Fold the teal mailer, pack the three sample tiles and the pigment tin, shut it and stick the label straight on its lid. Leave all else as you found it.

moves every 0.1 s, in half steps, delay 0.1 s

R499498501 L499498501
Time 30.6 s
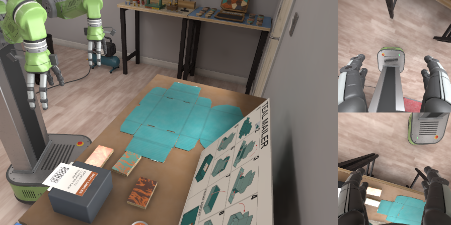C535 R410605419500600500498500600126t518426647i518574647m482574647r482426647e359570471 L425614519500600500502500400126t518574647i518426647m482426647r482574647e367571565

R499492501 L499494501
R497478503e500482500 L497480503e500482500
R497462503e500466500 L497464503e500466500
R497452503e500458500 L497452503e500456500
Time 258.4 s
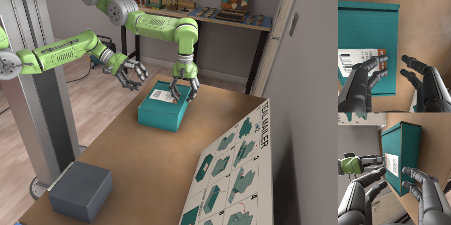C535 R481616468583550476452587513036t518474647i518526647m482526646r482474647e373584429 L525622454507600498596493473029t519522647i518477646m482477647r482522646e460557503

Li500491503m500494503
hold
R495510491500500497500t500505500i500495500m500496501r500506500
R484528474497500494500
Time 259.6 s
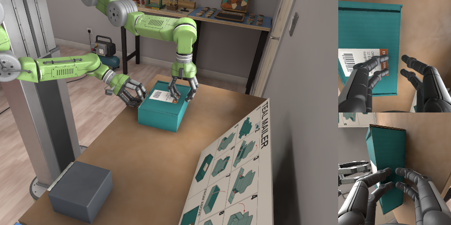C535 R483635461585547475455588513003t518489644i518508643m482508643r482493643e372586430 L523622455507600498596493473027t519522647i518479647m482479647r482522646e459558504

L460516515m500492502
L452516516
Rt500497501 L448516517
Rt500497501 L447516519m500492502
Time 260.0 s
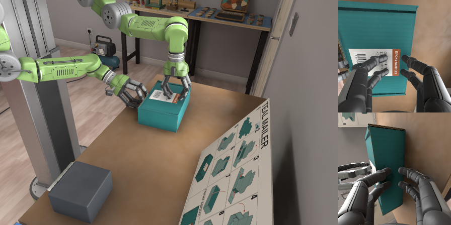C535 R483635462585547476455588513016t518485646i518517646m482516646r482484646e372586430 L516622457507600498596492473030t519522647i518476647m482478647r482522646e453562507

Rt500496501 L447516519
L447516519m500492502
Rt500495501 L448516517i500492502
L451516517m500492501
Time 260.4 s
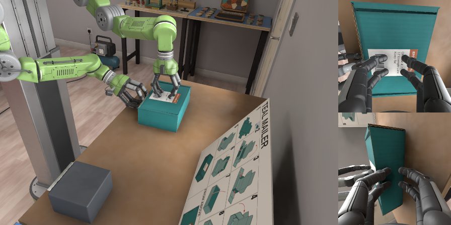C535 R483635462585547476455588513016t518485646i518517646m482517646r482484646e372586430 L506623460507600498596492473030t519522647i518476647m482478647r482522646e445566512

L461506514i500493502
Rt500495502 L478488509m500492501
L516476497
L565472482i500503500m500503500
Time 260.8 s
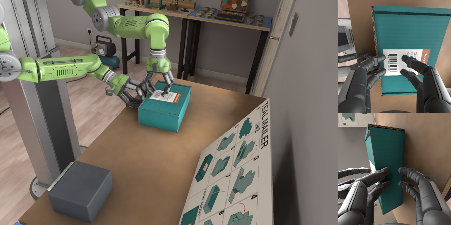C535 R483635462585547476455588513019t518482647i518517646m482517646r482483647e372586431 L500621462507600498596493473036t519522647i518470648m482471648r482522646e440568515

L596486472i500507498m500506499
L605506470m500507499
Rt501500500 L583520479
L542528489
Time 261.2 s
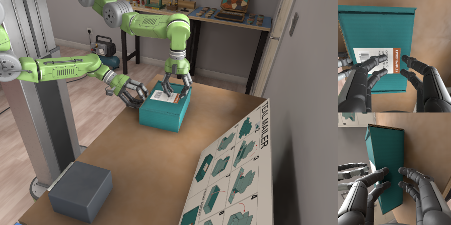C535 R484635461585547476455588513021t518480647i518517646m482517646r482483647e372586431 L520620456506600499596494473030t519522647i518476647m482476647r482522646e454561506

Rt500501500 L509524498i500501500
Rt500502499 L496514504
hold
Lm500498501
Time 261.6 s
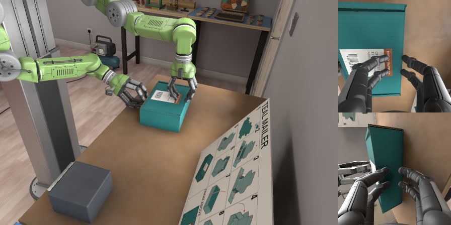C535 R483635462585547476455588513019t519482647i518517646m482517646r482483647e372586430 L523622455506600498596493473027t519522647i518479646m482480646r482522646e459559504

Lm500496501
L498514504
Li500498502m500496502
R487498495t500494500i500506500m500507500r500494500 L495500507t500506500i500492502m500490502r500506500
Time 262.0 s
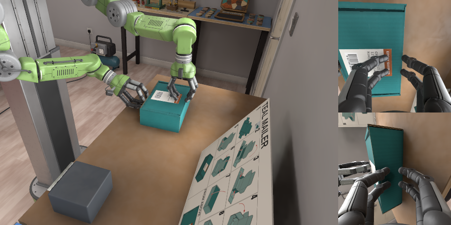C535 R483635462585547476455588513018t519483646i518517646m482517646r482483647e372586431 L523622455506600498596493473028t519522647i518478646m482479646r482522646e459559504

R468494483t500489500i500512500m500512500r500488500 L495476510t500511500i500485502m500483501r500512500
R459482470504502502500t500484500i500517500m500517500r500484500e480492481 L492450521499498499500t500515500i500478500m500477500r500515500e488490516
R458466454508504506500t500484500i500517500m500517500r500483500e446478473 L485430538496494498500i500488499m500488499e479490530
R466452442512506511500e465484488 L476436563496486498500i500496499m500496500e470502544
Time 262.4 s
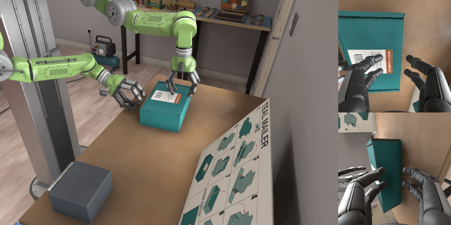C535 R478633457584549476453587515044t519470647i518529646m482529647r482471647e367585426 L523616458507600498596493474056t519535647i518462647m482461647r482533647e457558505

R479442435518510514500e469490501 L471450581493476498500m500502500e459512556
R489434429522512515500 L470462595492472500500m500503500
R495430423523512517500r500499500 L471466599492472500500
R497430425520512517500 L470468600492474500500
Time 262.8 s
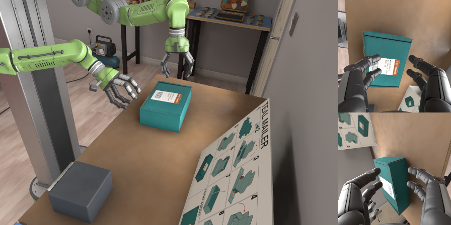C535 R473620442576561478446578530060t519462646i518538646m482538646r482462647e354581429 L517605475510599493599489491061t519538647i518461647m482461647r482537646e448560517

R497430425518512516500 L470470600492474500500
R495430423518512516500 L470468600493472498500
R495430423520512517500 L468468599493472498500
R494446440515508513500 L473474578494480500500
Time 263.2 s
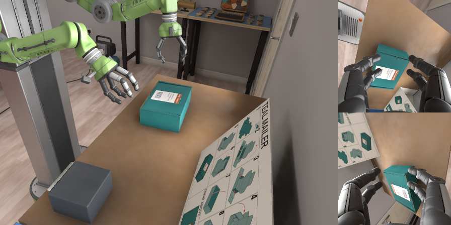C535 R472606426566573482440566546060t519462646i518538646m482538646r482462647e355580446 L511598496514598488599487511061t519538647i518461647m482462647r482537646e437563529

R496474471507504507500 L484488539499490501500
R498496491
hold
hold
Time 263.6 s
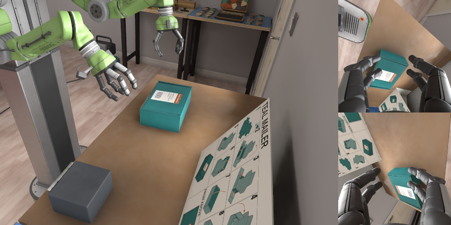C535 R472600420562577484439560551061t519462646i518538646m482538646r482462647e364581451 L508596503515598487597487518061t519538647i518461647m482462647r482537646e431563533

R499500501
hold
R496498501
hold
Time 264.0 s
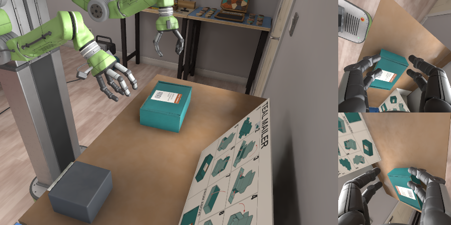C535 R472601420562577484439560551061t519462646i518538646m482538646r482462647e364581450 L508596503515598487598488518061t519538647i518461647m482462647r482537646e431563533

hold
hold
R499500501
hold
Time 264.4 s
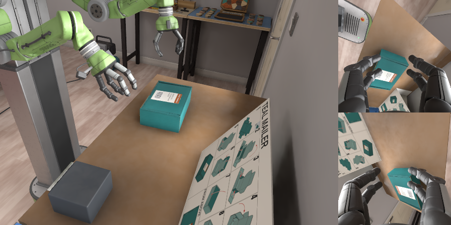C535 R472601420562577484439560551061t519462646i518538646m482538646r482462647e364581451 L508596503515598487598488518061t519538647i518461647m482462647r482537646e431563533

hold
hold
hold
hold
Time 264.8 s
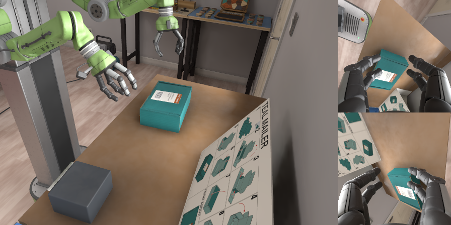C535 R472601420562577484439560551061t519462646i518538646m482538646r482462647e364581451 L508596503515598487598488518061t519538647i518461647m482462647r482537646e431563533

done
